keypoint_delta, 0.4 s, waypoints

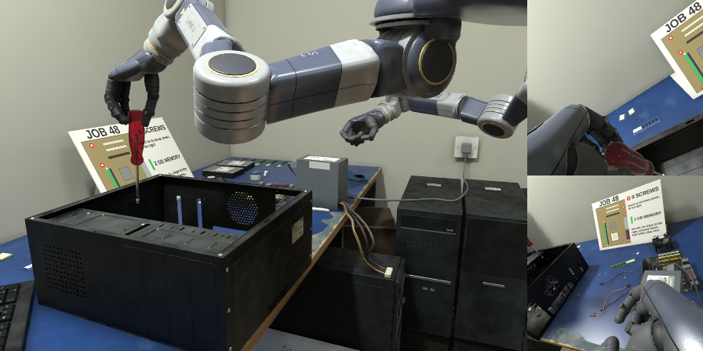R 271 196 1211, -27 56 -78, -92 9 39, 8, tips 18 30 106, 18 64 108, 7 43 74, -10 40 66, -21 40 59. L -254 79 830, -11 99 4, 95 12 -30, 23, tips 16 -28 125, 21 -67 126, 4 -64 125, -13 -59 121, -28 -61 109. Base. Camera 411, 0 24 97, 100 2 0

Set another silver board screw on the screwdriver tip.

R500501501504499498495499502t500499500i500500500m500500500r500500499l499500499 L476557513508498509535506470t503472490i499522492m501505498r500500500l500500500 B500500500
